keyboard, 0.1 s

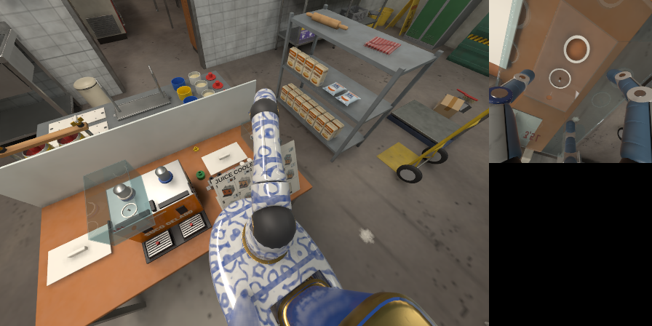R 114 782 727, 0 100 0, 86 0 51, 122, tips 0 -69 147, 60 34 147, -60 35 147. Base. Camera 878, 0 84 55, 100 0 0

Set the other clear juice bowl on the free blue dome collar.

> z20 thumb 0 -7 -2 index 6 3 -2 middle -6 3 -2
